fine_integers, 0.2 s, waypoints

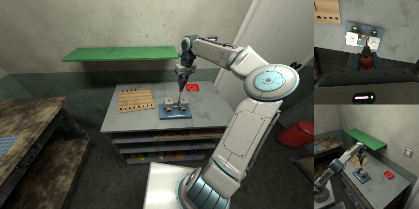R 579 76 290, 0 0 -100, 45 -89 0, 31. Camera 3 161 673, 69 9 -72, 13 -99 0
57889,7555,29048,-30571,-7231,67,3093

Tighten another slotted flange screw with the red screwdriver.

58075,7669,28905,-30601,-7221,207,2270
